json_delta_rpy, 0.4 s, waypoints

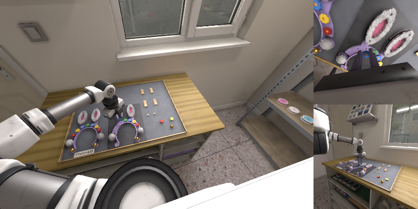R 650 97 58, 0 0 -100, 75 -66 0, 19. Base. Camera 245 -20 596, 63 -17 -75, -26 -96 0

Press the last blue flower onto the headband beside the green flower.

{"arm": {"position": {"x": 0.3, "y": -0.2, "z": -19.6}, "rotation": {"roll": 0.1, "pitch": 0.0, "yaw": 0.0}, "grip": 0.00}}
